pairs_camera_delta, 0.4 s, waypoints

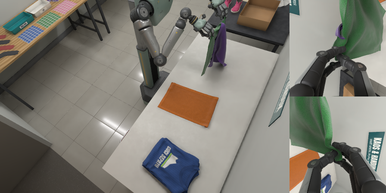R 465 -429 1320, 80 57 18, 33 -18 -93, 0, tips 0 -9 143, 23 -5 144, 0 9 149, -23 -7 141. L 593 -602 1413, 56 82 12, -39 13 91, 0, tips 0 5 143, 23 11 141, 0 -12 149, -23 7 141. Base. Camera 2266, -14 -52 -84

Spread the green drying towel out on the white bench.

R: position x=+0 y=-1 z=+0 rotation rx=+0.0 ry=+0.0 rz=+0.5 grip=-1 thumb thumb_x=+0 thumb_y=+18 thumb_z=-11 index index_x=+0 index_y=-7 index_z=-4 middle middle_x=+0 middle_y=-19 middle_z=-8 ring ring_x=+0 ring_y=-1 ring_z=+0 | L: position x=+0 y=-1 z=+0 rotation rx=+0.2 ry=-0.2 rz=+0.0 thumb thumb_x=+0 thumb_y=-17 thumb_z=-10 index index_x=+0 index_y=+1 index_z=+0 middle middle_x=+0 middle_y=+22 middle_z=-9 ring ring_x=+0 ring_y=+0 ring_z=+0 | base forward=-5 left=-9 turn_left=-0.1
